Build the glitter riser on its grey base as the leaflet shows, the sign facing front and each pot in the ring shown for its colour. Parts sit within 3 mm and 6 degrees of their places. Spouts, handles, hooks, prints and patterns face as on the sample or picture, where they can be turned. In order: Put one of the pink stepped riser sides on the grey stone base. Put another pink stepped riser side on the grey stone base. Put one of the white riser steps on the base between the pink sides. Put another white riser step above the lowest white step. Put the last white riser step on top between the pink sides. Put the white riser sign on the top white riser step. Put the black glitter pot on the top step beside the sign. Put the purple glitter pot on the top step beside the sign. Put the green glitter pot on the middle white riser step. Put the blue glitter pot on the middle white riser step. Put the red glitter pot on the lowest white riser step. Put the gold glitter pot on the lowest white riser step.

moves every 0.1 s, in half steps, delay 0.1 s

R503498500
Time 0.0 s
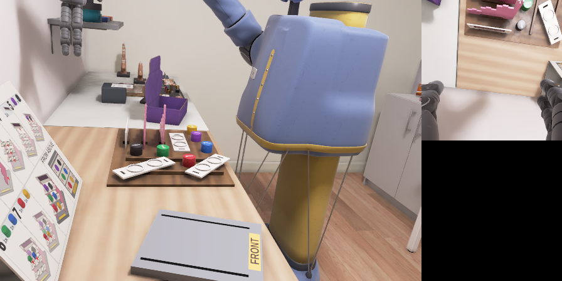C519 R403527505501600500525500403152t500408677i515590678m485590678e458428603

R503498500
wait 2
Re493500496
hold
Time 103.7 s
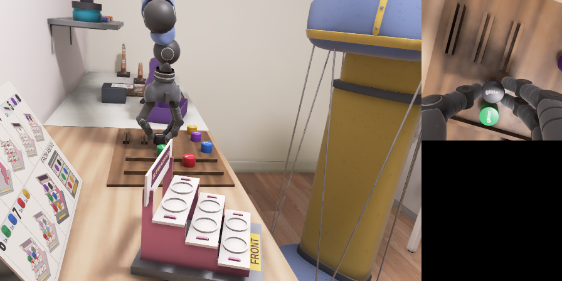C519 R469587503495599511591500541029t500474676i515525678m485525678e448438578

R522412423501480498500e495456442
R526426403501474498500
R530442393500472500500
R531454389500470500500
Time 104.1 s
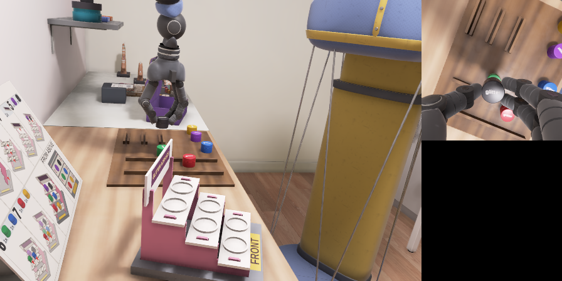C519 R472569489495599510585499553029t500474676i515525678m485525678e447428567

R531456386500470500500e509476393
R531458386500470500500
R531458386500468500500
R532458387500468500500
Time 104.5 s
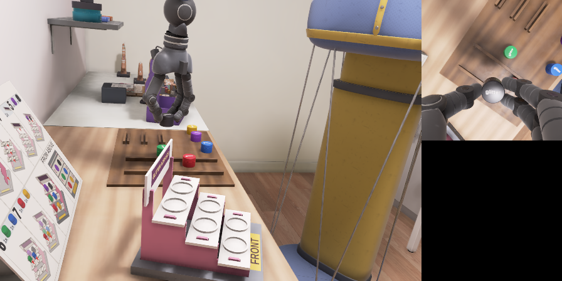C519 R478561464493599509571499570029t500474676i515525678m485525678e449423544

R531458389499470502500e525478405
R531458386499470502500e530476402
R531458386499470502500e533480404
R532456385499470502500e536478407
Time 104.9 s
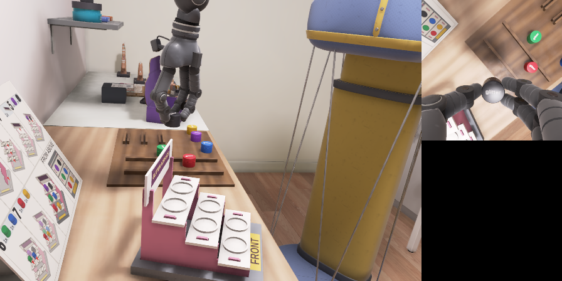C519 R484553440491599507553499585029t500474676i515525678m485525678e455418522

R531460389499470502500e542480407
R531460386499470502500e546476408
R532466387499470502500e560454398
R531490395499470502500e562466402
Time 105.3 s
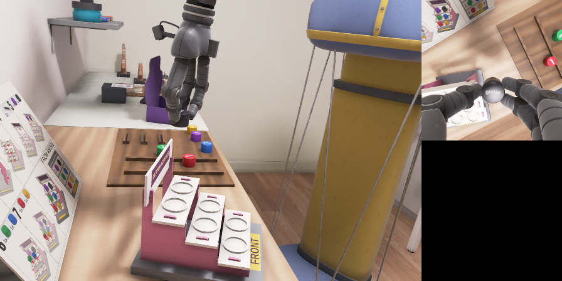C519 R490544415489599505533499594029t500474676i515525678m485525678e464412502

R526514406500474503500
R518546434499482502500
R511568457497488500500e520564462
R505578483497494500500e510574477
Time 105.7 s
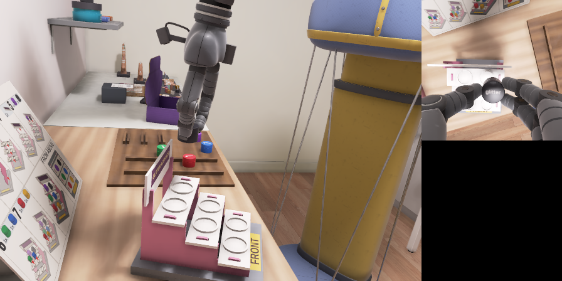C519 R495547395488599503515499599029t500474676i515525678m485525678e475410484

R504576495e506568484
R503556500499500502500
R504538501
R504518501
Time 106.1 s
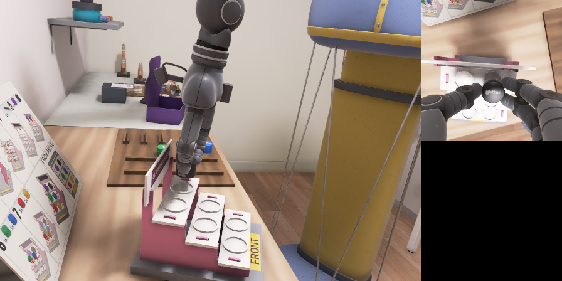C519 R495562392488599503512499599029t500474676i515525678m485525678e477422480

hold
hold
hold
hold
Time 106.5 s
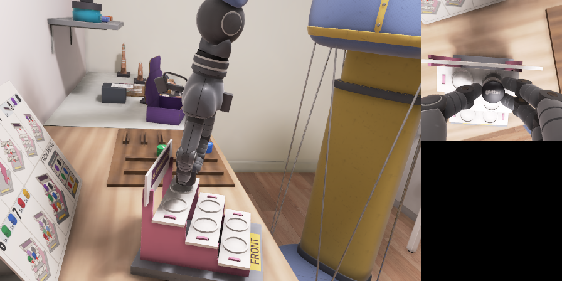C519 R496565392487599502512499599029t500474676i515525678m485525678e477424479

R499504502
R495512503
R495512503
R499508502
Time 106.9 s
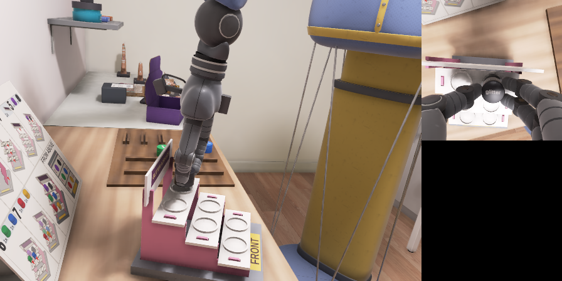C519 R495566393487599502512499599029t500474676i515525678m485525678e477425480

R503506500
R506506500
hold
R503498500
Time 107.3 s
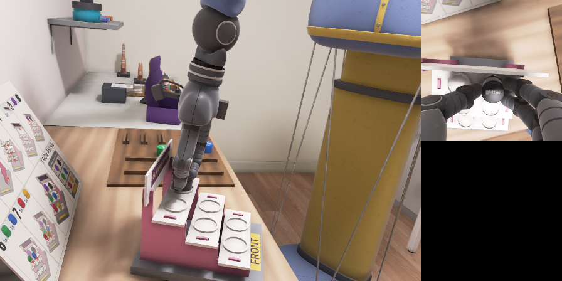C519 R494569393487599502512499599029t500474676i515525678m485525678e477427480

hold
hold
Rt500507498i500495499m500493498
Rt500502499i500498499m500498499
Rt500499500i500501500m500501500
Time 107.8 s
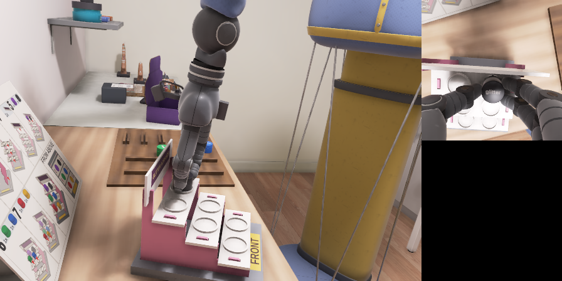C519 R494569393487599502512499599029t500474676i515525678m485525678e477427480

Rt500498500i500502500m500502500
Rt500497500i500504500m500504500
Rt500497500
hold
Rm500502500
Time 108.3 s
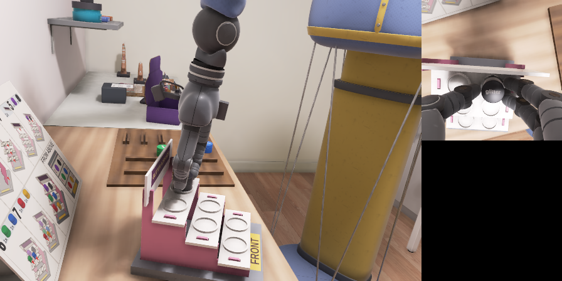C519 R494569393487599502512499599036t500470676i515528678m485529678e477427480

R503496500t500499500i500501500m500501500
R503482500
R503462503t500498500i500502500m500502500
R502432507t500498500i500502500
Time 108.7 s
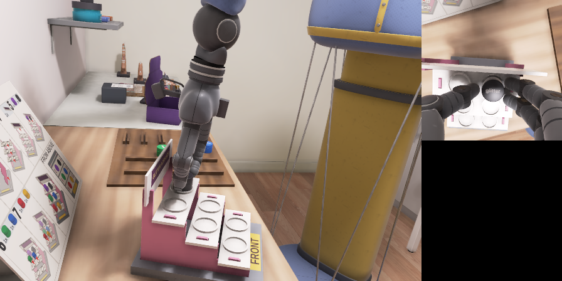C519 R494567393487599502512499599039t500469676i515530678m485530678e477426480

R503412518498504499500
R505412549498514499500
R506428585497522497500
R504466610494528498500e444480594
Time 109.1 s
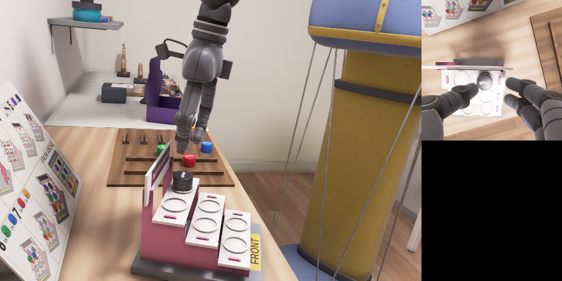C519 R495550400488599501518501598042t500467676i515532678m485532678e472416487

R504500623494532498500
R505524624495534496500
R505530622494534495500
R505532624494534495500
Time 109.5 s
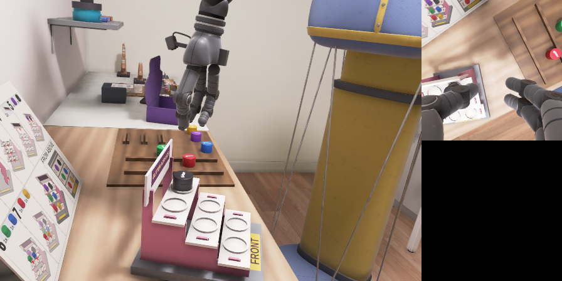C519 R495550425490599499541506591043t500467676i515532678m485532678e460415508

R505532627495534496500
R505532624495532496500e467528610
R507532623495532496500
R507530623495532493500
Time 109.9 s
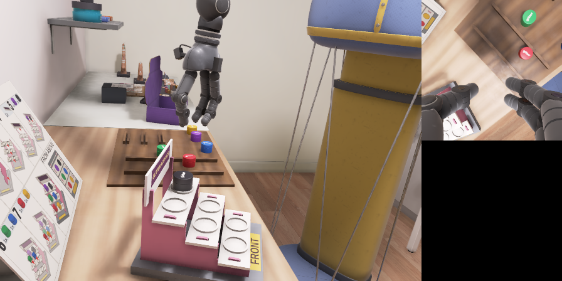C519 R496558452492600496562508578043t500467676i515532678m485532678e451421532

R504530626495534493500
R504530623495532496500e487528630
R505532624495532496500e496526632
R507532623497534495500e501526639
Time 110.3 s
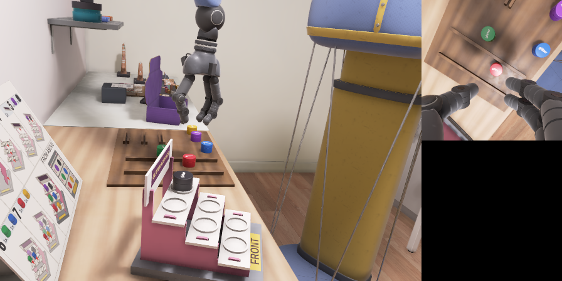C519 R496565479494600494579509561043t500467676i515532678m485532678e447427559

R505532624495534493500e513528649
R505530622495532493500
R505530624497532495500
R505532624497532495500
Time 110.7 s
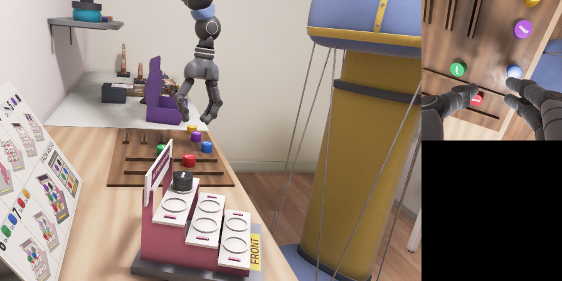C519 R497572505497600492592506539043t500467676i515532678m485532678e449433589

R506538617495530493500e547512650
R503542596497526495500e543512623
R503542575498520496500e539516592
R501536544498512499500e526516558
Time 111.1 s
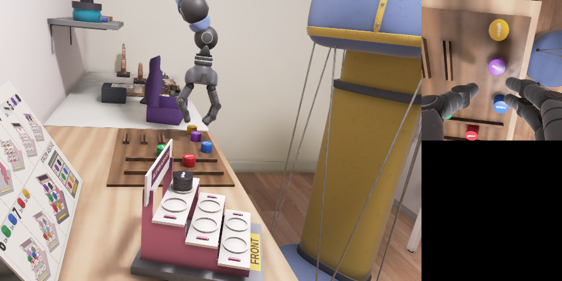C519 R498580528499599490598503519043t500467676i515532678m485532678e457436618

R503528521498506499500e521522540
R502514507
R503504503
hold
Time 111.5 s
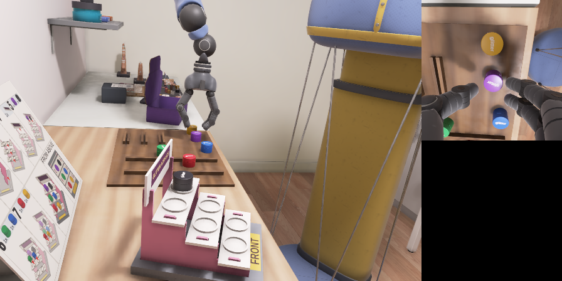C519 R498586532499599489599503515043t500467676i515532678m485532678e461440626

hold
R503506500e503510505
R503516500e502514501
R503524500e501518498
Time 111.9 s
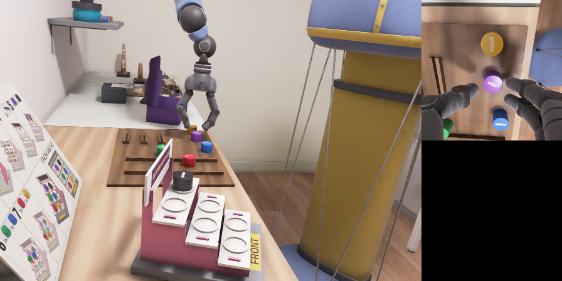C519 R498587533499599489599503515043t500467676i515532678m485532678e461441626

R501526498
R503524500
R503516500t500504500i500496500m500496500
R503508500t500505500m500495500
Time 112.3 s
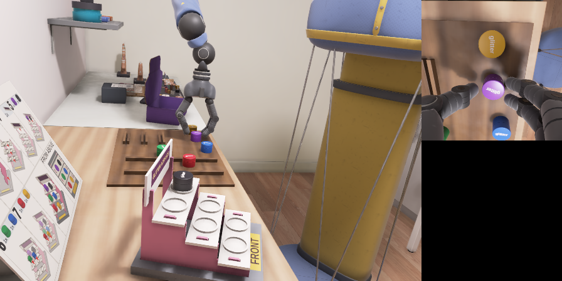C519 R498593532499599489599503515043t500467676i515532678m485532678e461444624

Ri500496500m500495500
R502498501t500505500i500496500m500495500
Rt500505500i500496500m500495500
R503498500i500496500m500495500
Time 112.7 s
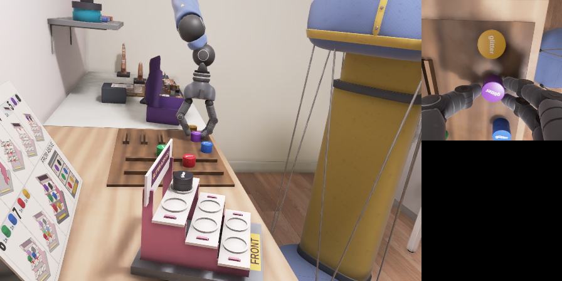C519 R497594532499599489599503515032t500472677i515527678m485527678e461445624

Rt500501500i500499500m500498500
R503496500t500505498i500497499m500496498
R503482500t500509496i500494498m500493497
R501464498t500510496
R502436491502504501500t500510497i500493498m500492498
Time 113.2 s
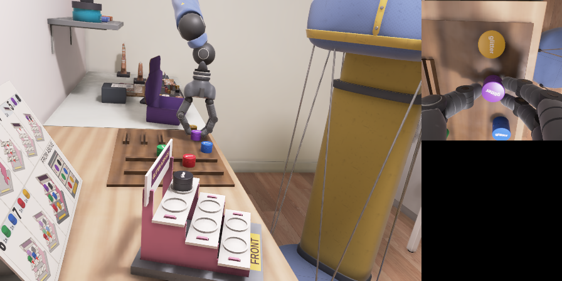C519 R497591532499599489599503515029t500474676i515526678m485526678e461445625

R504416480502506501500e498468506
R503404452500512500500e487466475
R502406428501520498500e472468441
R501424402504526498500
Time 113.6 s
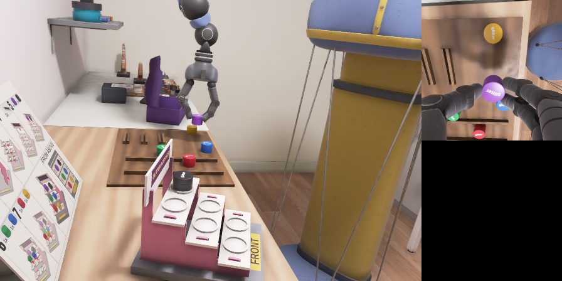C519 R497574526498599489600503508029t500474676i515526678m485526678e460439624

R500444385504530498500
R500458375503534500500
R500466375503536500500e464488359
R501468378501534498500e478484361
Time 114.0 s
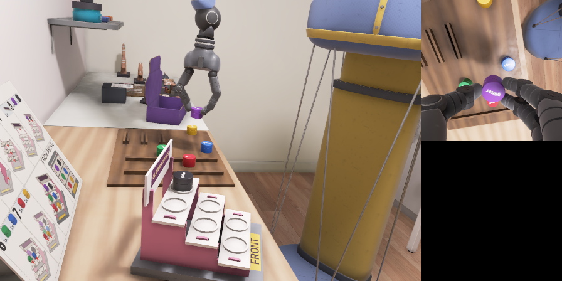C519 R497563502497600492599502485029t500474676i515526678m485526678e451435598

R502470379500534500500e486484368
R502468377500534500500
R502472379502534501500
R500470375502534501500
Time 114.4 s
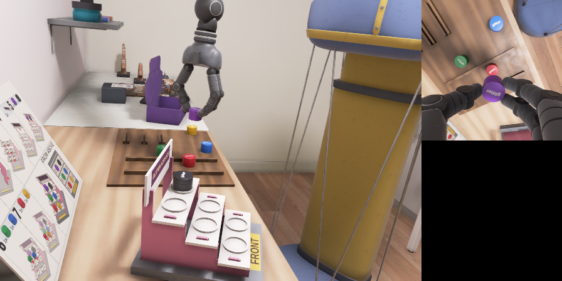C519 R496558476495600494592502461029t500474676i515526678m485526678e447432569

R501470378500534500500
R501468378499534502500e515484388
R501470378499534502500e522456378
R502470377499534502500e528454381
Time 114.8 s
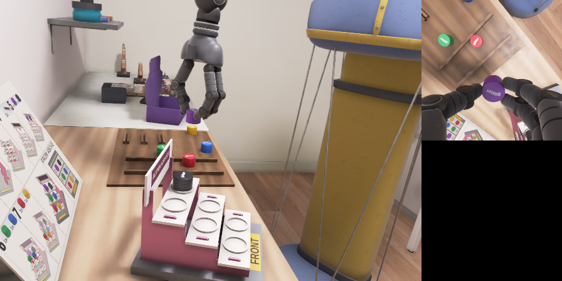C519 R495552449494600496579503439029t500474676i515526678m485526678e449429542

R502470377499534502500e534468386
R501470378500534503500e541458384
R499468380500534503500e545464388
R501466378497534503500e547478398
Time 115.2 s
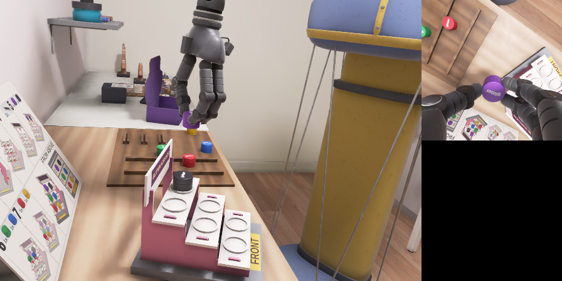C519 R495546423492600499561504421029t500474676i515526678m485526678e457419516

R502474379497534503500e554482396
R499474380497534503500e560472398
R501478378497534503500e563488401
R501502389497530503500e562518408
